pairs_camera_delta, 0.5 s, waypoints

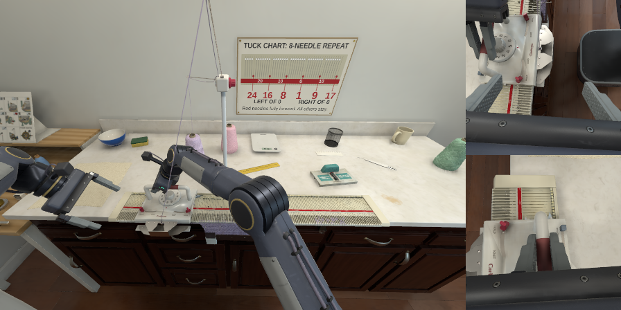R -298 125 687, -62 55 57, 2 -71 70, 17. L -377 150 528, 58 56 60, -1 74 -68, 110. Base. Head 0 35. Camera 1527, 0 -81 -58

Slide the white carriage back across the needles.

R: position x=-28 y=+0 z=-1 rotation rx=+0.4 ry=+0.0 rz=-0.1 grip=-17 | L: position x=+0 y=+0 z=+0 | base forward=+0 left=+0 turn_left=+0.0
